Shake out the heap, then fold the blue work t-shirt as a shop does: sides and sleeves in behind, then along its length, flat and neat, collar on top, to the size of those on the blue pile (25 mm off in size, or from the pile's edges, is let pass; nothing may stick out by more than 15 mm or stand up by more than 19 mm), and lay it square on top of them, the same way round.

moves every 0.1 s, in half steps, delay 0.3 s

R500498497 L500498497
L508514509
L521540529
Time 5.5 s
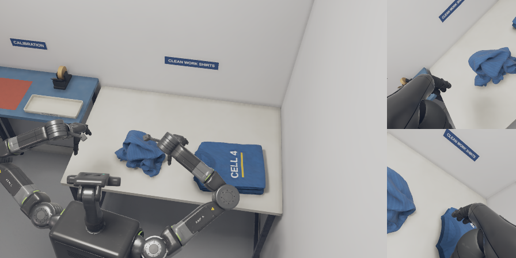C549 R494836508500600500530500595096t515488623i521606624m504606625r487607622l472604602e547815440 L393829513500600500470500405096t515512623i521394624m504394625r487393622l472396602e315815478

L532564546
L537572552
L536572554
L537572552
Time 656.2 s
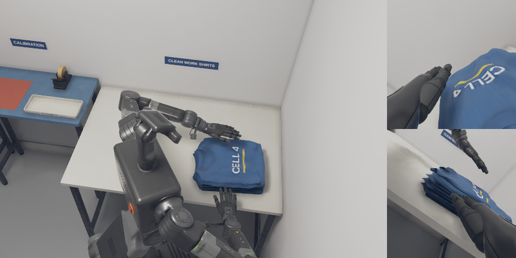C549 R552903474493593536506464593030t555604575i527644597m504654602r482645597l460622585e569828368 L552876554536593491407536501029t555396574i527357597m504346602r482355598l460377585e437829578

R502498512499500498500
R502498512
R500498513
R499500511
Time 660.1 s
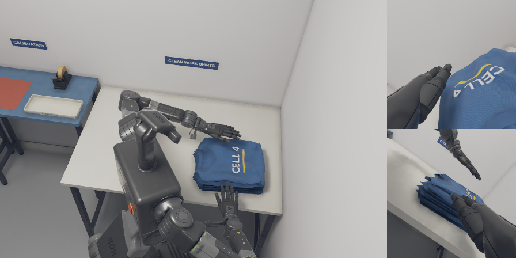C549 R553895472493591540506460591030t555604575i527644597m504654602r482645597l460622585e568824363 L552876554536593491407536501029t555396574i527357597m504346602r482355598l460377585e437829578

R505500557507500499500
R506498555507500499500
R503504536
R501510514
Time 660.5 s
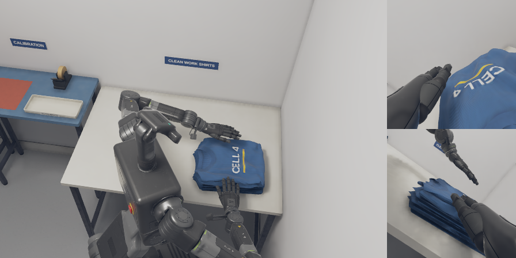C549 R555892483494589546506455589030t555604575i527644597m504654602r482645597l460622585e570827370 L552876554536593491407536501029t555396574i527357597m504346602r482355598l460377585e437829578

R500516500
R500516497
R500516497
R500516497
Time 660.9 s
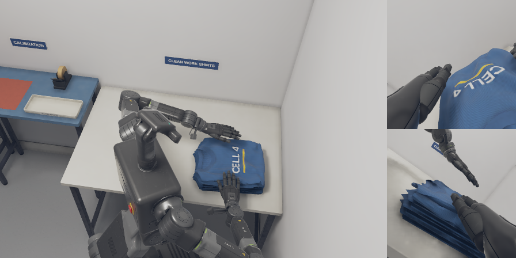C549 R556893491494587548506452588030t555604575i527644597m504654602r482645597l460622585e571832376 L552876555536593491407536501029t555396574i527357597m504346602r482355598l460377585e437829578

R499516498
R500516500
R500516500
R502514499
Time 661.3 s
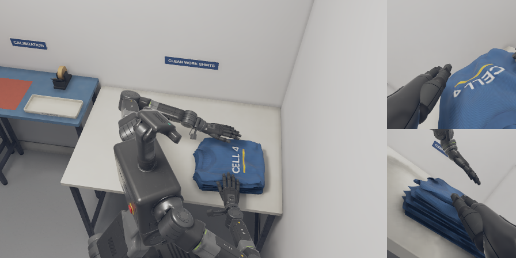C549 R555896490494587548505452588030t555604575i527644597m504654602r482645597l460622585e569835375 L552876554536593491407536501029t555396574i527357597m504346602r482355598l460377585e437829578

R500510497
R500504497
hold
hold
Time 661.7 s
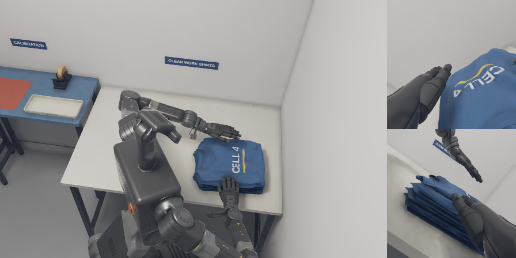C549 R555900490494587548506452588030t555604575i527644597m504654602r482645597l460622585e567838375 L552876555536593491407536501029t555396574i527357597m504346602r482355598l460377585e437829578

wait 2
R500500500
R500502500
R500504503502500499500
hold
R500504503
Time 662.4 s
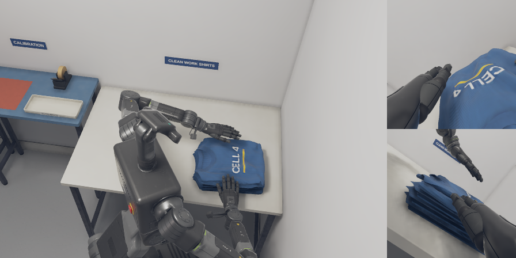C549 R556900490494587548506452588030t555604575i527644597m504654602r482645597l460622585e567838375 L552876554536593491407536501029t555396574i527357597m504346602r482355598l460377585e437829578

hold
hold
hold
hold
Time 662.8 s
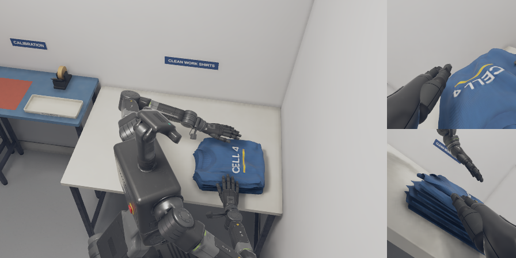C549 R556901491495587549505451587030t555604575i527644597m504654602r482645597l460622585e566840376 L552876554536593491407536501029t555396574i527357597m504346602r482355598l460377585e437829578

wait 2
R500502497
R500504497
R502506499
R500504500
R500504500
R499504498
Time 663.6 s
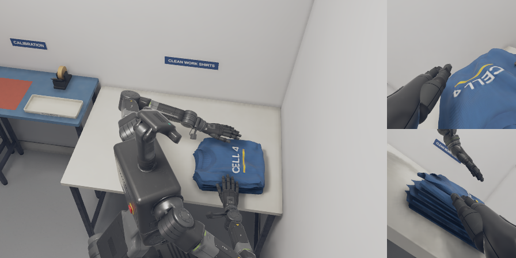C549 R555902491495587549505451587030t555604575i527644597m504654602r482645597l460622585e566840376 L552876554536593491407536501029t555396574i527357597m504346602r482355598l460377585e437829578

hold
Ri500499500l500500501
hold
Rr501500500
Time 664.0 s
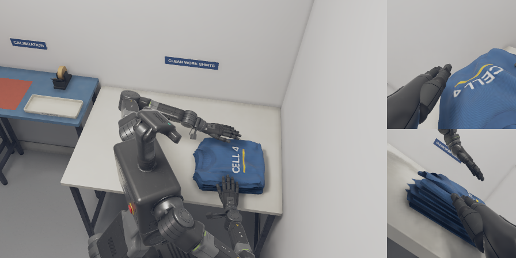C549 R556903491495587549505451587030t555604575i527644597m504654602r482645597l460622585e565841376 L552876554536593491407536501029t555396574i527357597m504346602r482355598l460377585e437829578

hold
Ri500500501m500499501
R502492499
R500486497r500499501
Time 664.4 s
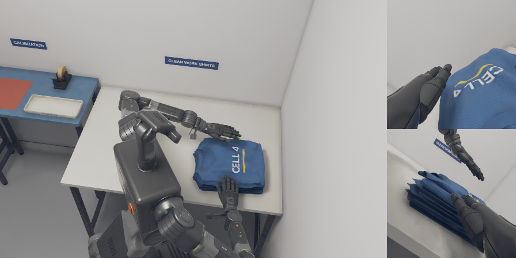C549 R555903491495587549505451587030t555604575i527643596m504654602r483645597l460623585e565842376 L552876554536593491407536501029t555396574i527357597m504346602r482355598l460377585e437829578

R502480499
R500480500
R500478500e517474505
R499478498l500500499
R502478499
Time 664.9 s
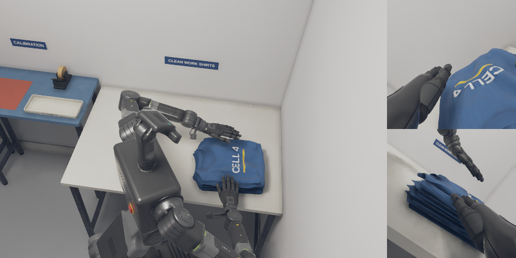C549 R555902491495587549505451587030t555604575i527643597m504653602r483645597l460623586e566840375 L552876554536593491407536501029t555396574i527357597m504346602r482355598l460377585e437829578

R500478497
R501474489
R499470480
R501466473
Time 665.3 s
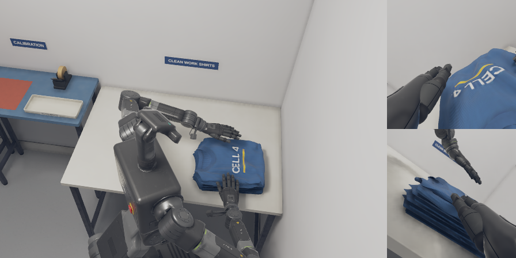C549 R555897491495587549505451587029t555604575i527643597m504653602r483644598l460622585e569835376 L552876555536593491407536501029t555396574i527357597m504346602r482355598l460377585e437829578

R499468473
R501478482
hold
R499498498
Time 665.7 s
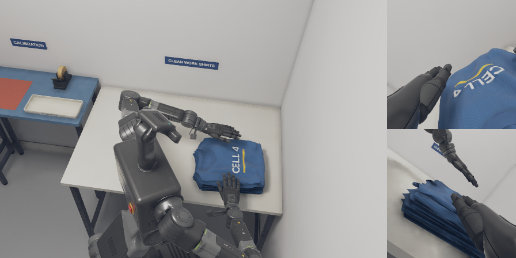C549 R555892488495587549505451587029t555604575i527643597m504653602r483644598l460623585e570831373 L552876555536593491407536501029t555396574i527357597m504346602r482355598l460377585e437829578

hold
hold
L508488501497490505500
L515476503492480509500
L522466505492474512500
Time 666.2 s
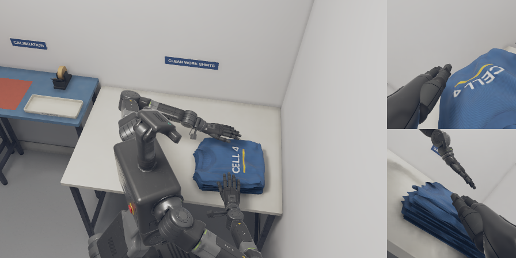C549 R555889486495587549505451587029t555604575i527643597m504653602r483644598l460623585e570828371 L552876554536593491407536501029t555396574i527357597m504346602r482355598l460377585e437829578

L522466505492472512500
L522466505492474512500
L521470504492474512500
L521468506493474513500
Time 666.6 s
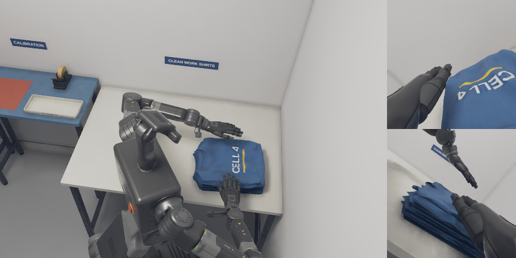C549 R555889486495587549505451587029t555604575i527643597m504653602r483644598l460623585e570828371 L554872555531595491405530488029t555396574i527357597m504346602r482355598l460377585e440832578

L521470506493472513500
L520478509492470512500
L519488511490470513500
L519494513491470515500e550508495
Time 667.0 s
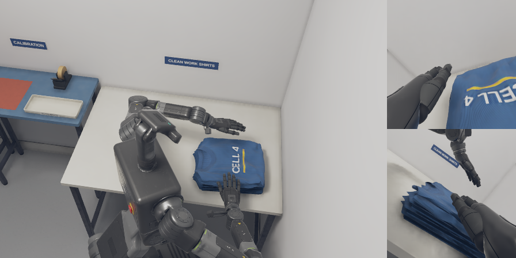C549 R555889486495587549505451587029t555604575i527643597m504653602r483644598l460623585e570828371 L558866557525596491407521470029t555396574i527357597m504346602r482355598l460377585e447836577

L519496513491468515500
L519496513491468515500
L519496513490468516500
L517496515491468515500
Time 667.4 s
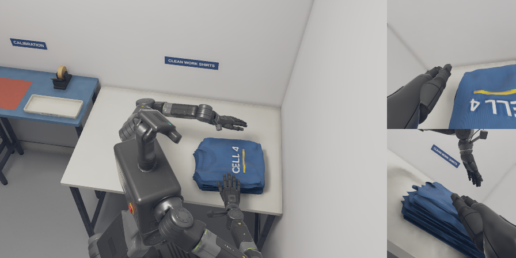C549 R555889486495587549505451587029t555604575i527643597m504653602r483644598l460623585e570828371 L562864559518598489413510451029t555396574i527357597m504346602r482355598l460377585e457838576

L517496515490468513500
L517496515490468513500
L517496515491468515500
L517496515491470515500
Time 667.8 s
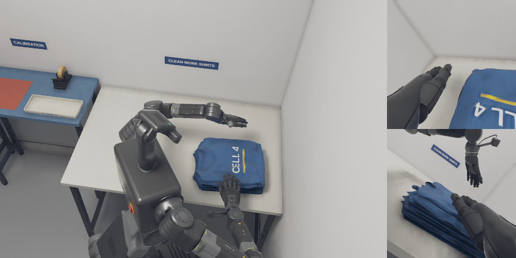C549 R555889486495587549505451587029t555604575i527643597m504653602r483644598l460623585e570828371 L565864562511598485426498433029t555396574i527357597m504346602r482355598l460377585e467839574

L517496515491470515500
L517494515490468513500
L517496515491468515500
L517496515490468516500
